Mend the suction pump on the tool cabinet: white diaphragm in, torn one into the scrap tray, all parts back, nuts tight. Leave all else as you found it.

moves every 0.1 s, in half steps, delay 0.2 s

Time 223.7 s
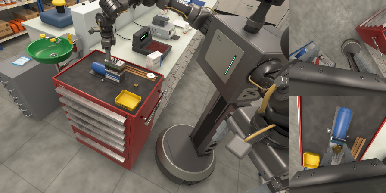C546 R461634453500600500506500600034e513553485 L556582282500600500479500598110e619512292

R503500501500622500500e500496500
R501498502500622500500
R500500500500622500500e499502498
R498500501500622500500e500494493
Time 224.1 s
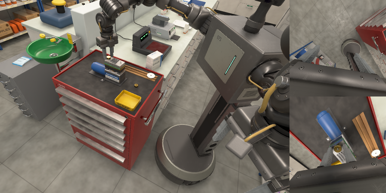C546 R461634453500600500586500550034e513553485 L556582282500600500479500598110e619512292

R500500500500622500500
R502498499500620500500e498504501
R501500502500620500500e501496497
R500500500500622500500e501496497
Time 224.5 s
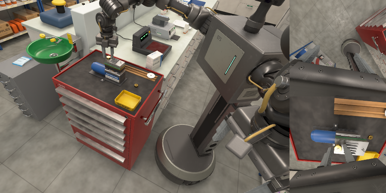C546 R461634453500600500594500466034e513553485 L556582282500600500479500598110e619512292

R501500502500622500500e499500498
R500500500500622500500e500502500
R500500500500622500500e500502500
R500500500500596500500
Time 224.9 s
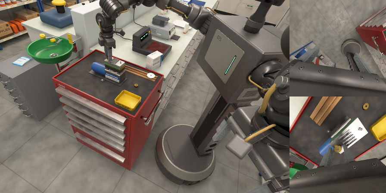C546 R461634453500600500535500406034e513553485 L556582282500600500479500598110e619512292

R501500502500550500500e500498500
hold
hold
hold
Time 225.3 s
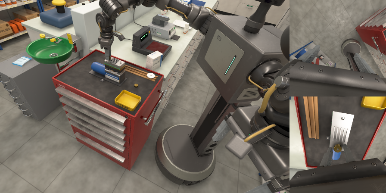C546 R461634453500600500491500400034e513553485 L556582282500600500479500598110e619512292

R500500500500498500466
R500500500500490500500
R500500500500452500500
R500498500500408500500
R500498500500384500500
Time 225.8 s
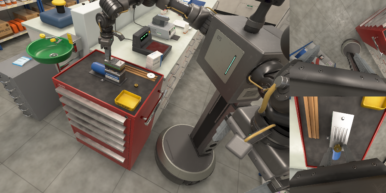C546 R461634453500600500494500400030e513553485 L556582282500600500479500598110e619512292

R500498500500378500500
R500498500500376500500e503492498
R500498500500378500500e500500500
R500500500500380500500
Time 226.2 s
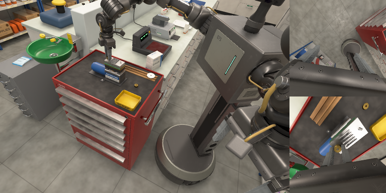C546 R461634453500600500571500430023e514549484 L556582282500600500479500598110e619512292

R500500500500378500500e501496497
R500500500500378500500e498502497
R500500500500378500500e497504499
R500500500500376500500e500500500
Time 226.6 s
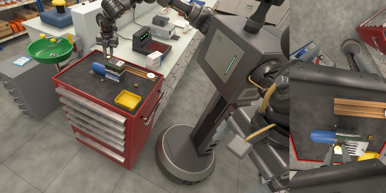C546 R461634453500600500600500498023e514549484 L556582282500600500479500598110e619512292

R498500501500376500500e499502498
R498500501500378500500e499502498
R498500501500378500500e499502498
R498500501500378500500e499502498
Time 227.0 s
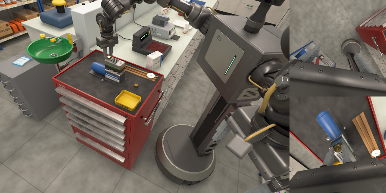C546 R461634453500600500557500582023e514549484 L557582282500600500479500598110e619512292

R498500501500380500500e499500498
R498500501500378500500e500500500
R500500500500376500500e500500500
R500500500500378500500e500502500
